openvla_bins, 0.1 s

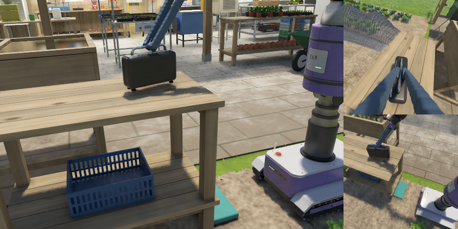R -95 -318 1267, -48 88 1, -59 -32 74, 11. Camera 1160, -3 -92 -39

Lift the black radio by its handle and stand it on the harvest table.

128 132 130 128 128 128 0
